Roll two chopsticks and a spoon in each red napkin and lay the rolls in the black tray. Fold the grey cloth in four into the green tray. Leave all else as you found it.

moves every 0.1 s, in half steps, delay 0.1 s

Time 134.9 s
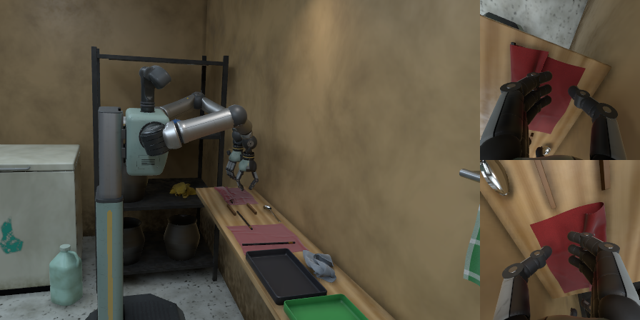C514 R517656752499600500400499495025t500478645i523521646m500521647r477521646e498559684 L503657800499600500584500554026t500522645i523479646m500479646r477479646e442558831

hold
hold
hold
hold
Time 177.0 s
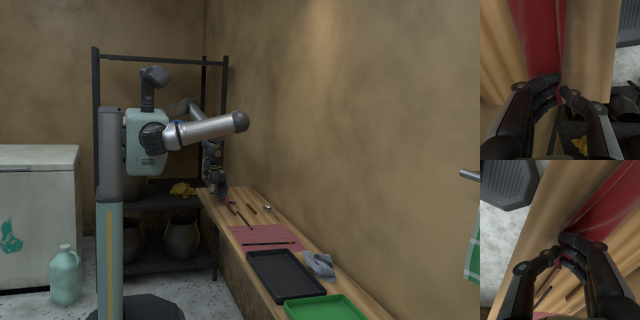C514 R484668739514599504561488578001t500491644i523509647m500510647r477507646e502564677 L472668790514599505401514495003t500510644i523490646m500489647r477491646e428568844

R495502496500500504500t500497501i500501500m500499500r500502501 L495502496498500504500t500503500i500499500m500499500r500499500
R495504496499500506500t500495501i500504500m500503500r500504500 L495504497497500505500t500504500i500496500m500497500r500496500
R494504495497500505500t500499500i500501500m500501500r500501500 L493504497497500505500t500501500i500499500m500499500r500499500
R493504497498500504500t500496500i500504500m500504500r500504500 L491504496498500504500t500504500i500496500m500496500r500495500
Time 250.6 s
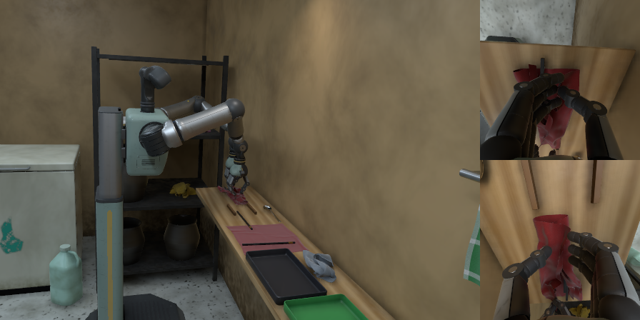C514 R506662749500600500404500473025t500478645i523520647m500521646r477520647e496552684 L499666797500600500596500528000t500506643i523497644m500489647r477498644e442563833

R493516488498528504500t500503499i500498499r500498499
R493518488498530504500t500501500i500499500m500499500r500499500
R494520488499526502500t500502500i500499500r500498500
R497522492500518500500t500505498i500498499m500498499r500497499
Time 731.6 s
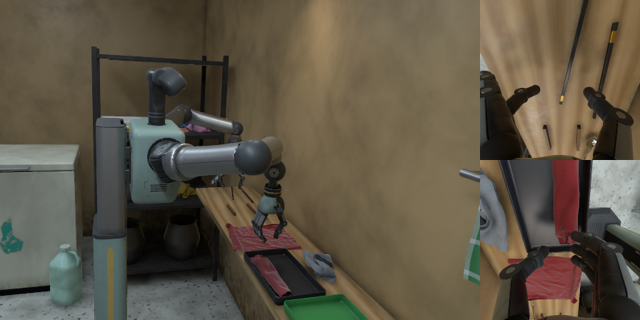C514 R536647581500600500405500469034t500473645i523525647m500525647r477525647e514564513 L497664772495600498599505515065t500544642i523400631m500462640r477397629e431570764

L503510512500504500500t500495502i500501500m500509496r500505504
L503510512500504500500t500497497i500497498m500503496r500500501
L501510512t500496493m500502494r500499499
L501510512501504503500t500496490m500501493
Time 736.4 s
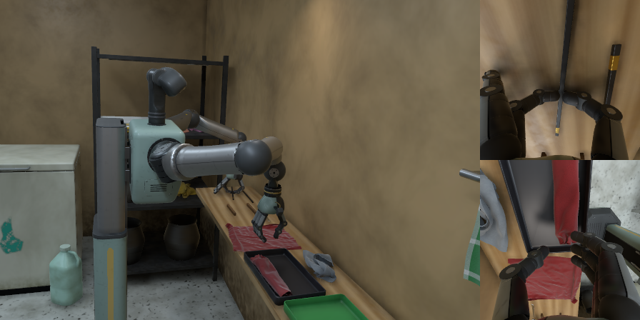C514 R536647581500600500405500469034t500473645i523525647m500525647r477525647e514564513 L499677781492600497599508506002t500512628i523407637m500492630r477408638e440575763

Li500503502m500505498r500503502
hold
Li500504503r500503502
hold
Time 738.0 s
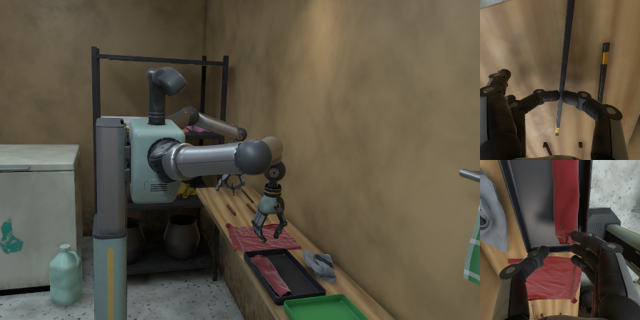C514 R536647581500600500405500469034t500473645i523525647m500525647r477525647e514564513 L499671781492600497599508506002t500512628i523418643m500493630r477418643e439572762

L498496499
hold
hold
L501496483500498500500
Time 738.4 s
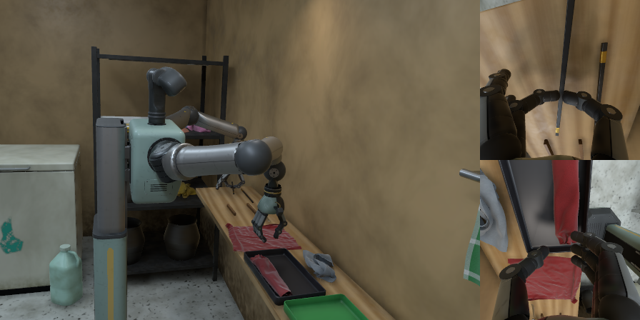C514 R536647581500600500405500469034t500473645i523525647m500525647r477525647e514564513 L499669781492600497599508506002t500512628i523418643m500493630r477418643e439571762

L503490466500496500500
L503486455500496500500
L503486451500494500500
L504484444500494500500
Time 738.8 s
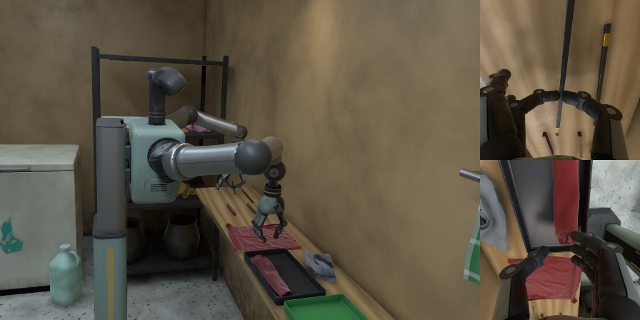C514 R536647581500600500405500469034t500473645i523525647m500525647r477525647e514564513 L500667774492600497599508509002t500512628i523418643m500493630r477418643e438571763

L505484438500494500500
L506486436500492500500
L507488435500494500500
L507490433500494500500e515484492
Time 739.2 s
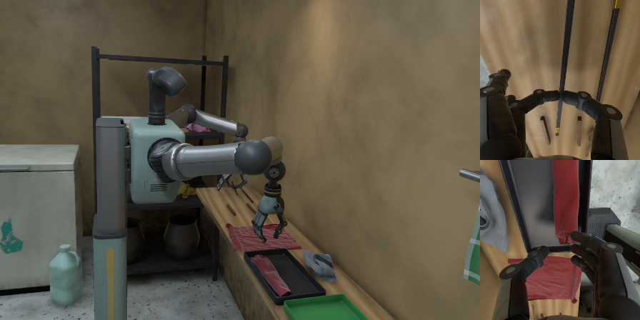C514 R536647581500600500405500469034t500473645i523525647m500525647r477525647e514564513 L501663760492600497599508514002t500512628i523418643m500493630r477418643e437570763

L507494435500494500500e518484491
L504496435499496502500e516496494
L505500434499496502500e520500494
L505502434500496500500e521498492
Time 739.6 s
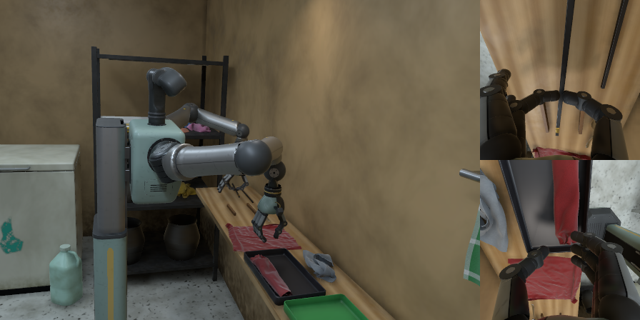C514 R536647581500600500405500469034t500473645i523525647m500525647r477525647e514564513 L503662746492600497598509518002t500512628i523418643m500493630r477418643e440567761

L505502429500496500500e525496490
L504500427500496500500e528490487
L505500425500496500500e534478480
L505500425500496500500e534480480
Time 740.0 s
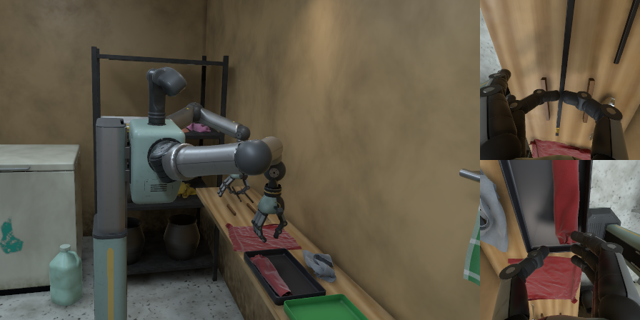C514 R536647581500600500405500469034t500473645i523525647m500525647r477525647e514564513 L504662730492600498597508521002t500512628i523418643m500493630r477418643e446566759

L505502425498496499500e537488478
L504502422498496499500
L504502422500496500500
L505500425499496502500
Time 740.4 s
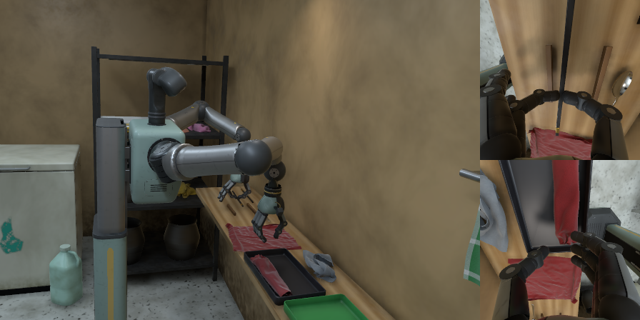C514 R536647581500600500405500469034t500473645i523525647m500525647r477525647e514564513 L506662711492600498596508525002t500512628i523418643m500493630r477418643e456563753

L505500423499496502500
L505502423500496500500
L505502425
L506500427498496499500e542494462
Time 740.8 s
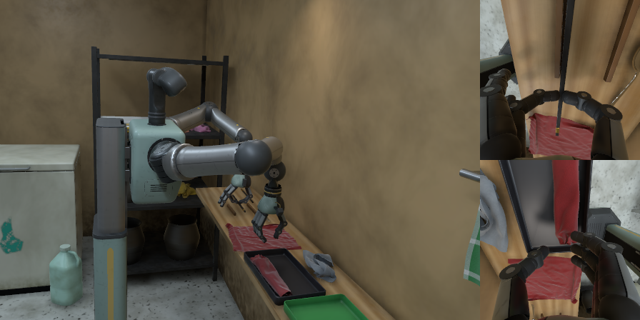C514 R536647581500600500405500469034t500473645i523525647m500525647r477525647e514564513 L508662696492600498596509528002t500512628i523418643m500493630r477418643e464563747

L506500427
L507500430500498500500
L507502430500498500500
L508502435
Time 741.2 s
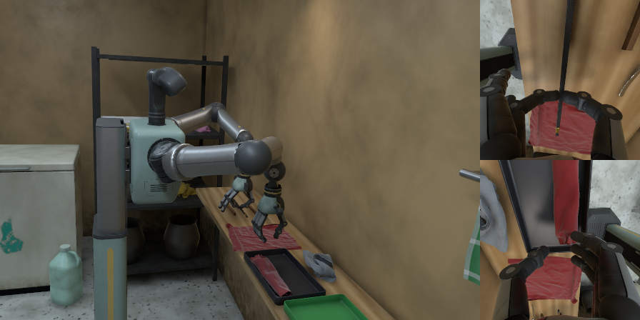C514 R536647581500600500405500469034t500473645i523525647m500525647r477525647e514564513 L509662680492600498595509530002t500512628i523418643m500493630r477418643e474562738

L508502437
L508502442
L509500444
L508502446500498500500
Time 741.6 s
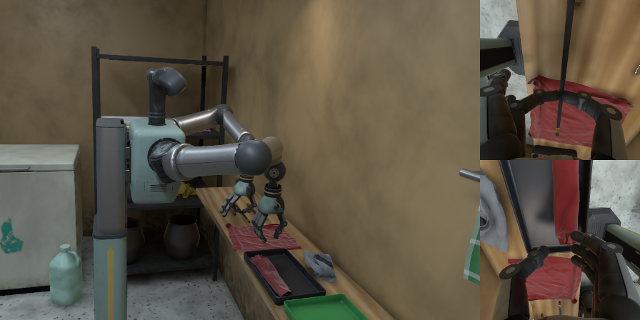C514 R536647581500600500405500469034t500473645i523525647m500525647r477525647e514564513 L512662665492600498595509530002t500512628i523418643m500493630r477418643e484564726

L509506449e526496455
L509508449e525502457
L510510451e523508460
L510514451e523510456
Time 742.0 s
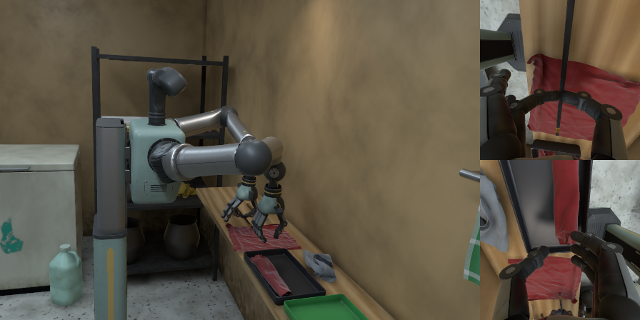C514 R536647581500600500405500469034t500473645i523525647m500525647r477525647e514564513 L514663655491600498595509531002t500512628i523418643m500493630r477418643e489564719

L511516454
L508516455
L507516457
L507516461
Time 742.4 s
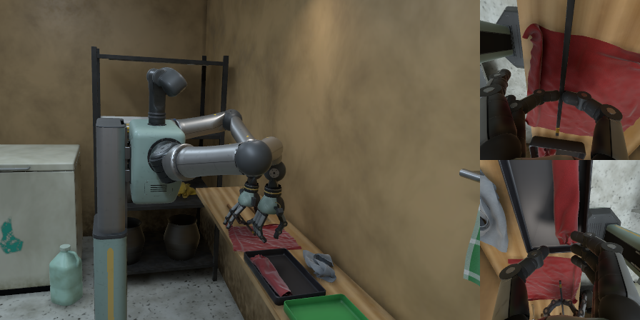C514 R536647581500600500405500469034t500473645i523525647m500525647r477525647e514564513 L517666644491600498595509531002t500512628i523418643m500493630r477418643e493567709

L507514466
L506512469
L506510474
L502506486
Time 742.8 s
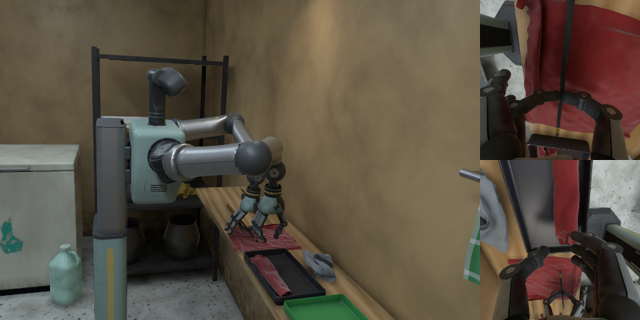C514 R536647581500600500405500469034t500473645i523525647m500525647r477525647e514564513 L519669636491600498595509531002t500512628i523418643m500493630r477418643e496569702

hold
hold
hold
Lt500496498m500504498
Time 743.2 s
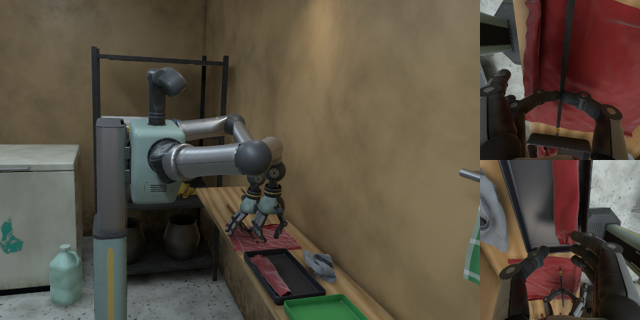C514 R536647581500600500405500469034t500473645i523525647m500525647r477525647e514564513 L519669635492600497595509531002t500512628i523418643m500493630r477418643e497570700

hold
L498502504
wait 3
L496506503
L498510504
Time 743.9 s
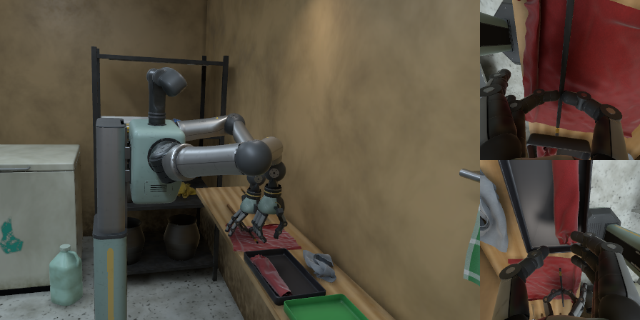C514 R536647581500600500405500469034t500473645i523525647m500525647r477525647e514564513 L519670636492600497595509531002t500512628i523418643m500492630r477418643e497570700

L498514504
L496518503
L496518503
L496516503
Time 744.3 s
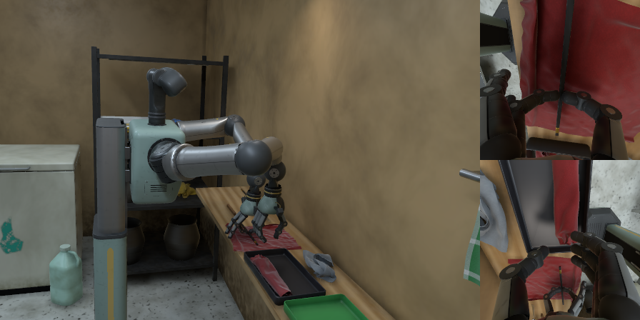C514 R536647581500600500405500469034t500473645i523525647m500525647r477525647e514564513 L519673636492600498595509531002t500512628i523418643m500492630r477418643e497572700

L497514501
L497510501t500498499m500503499
Lt500499500m500501500
Lt500501500m500500499
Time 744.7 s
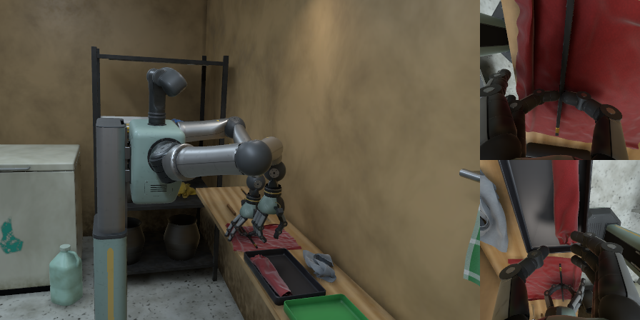C514 R536647581500600500405500469034t500473645i523525647m500525647r477525647e514564513 L519675636492600498595509531002t500512628i523418643m500492631r477418643e498573700

Lm500499500
Lt500502500
Li500496498m500497500r500496498
Lt500501500i500489494m500497500r500489494
